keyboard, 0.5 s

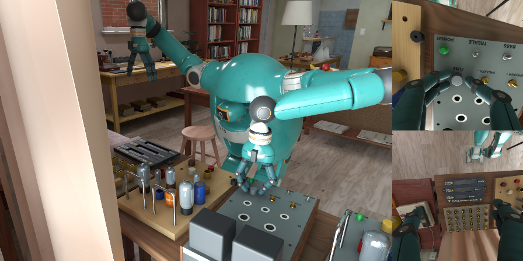R -218 198 1118, 0 100 0, 75 0 -66, 126, tips 0 -75 146, 12 74 147, -12 74 147. L 170 443 694, -2 100 0, 86 2 -50, 27, tips 0 22 146, 12 -21 147, -12 -22 147. Base. Camera 520, 0 36 93, 100 -1 0

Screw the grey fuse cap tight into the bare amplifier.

L> x13 thumb 0 -8 0 index 0 8 0 middle 0 7 0
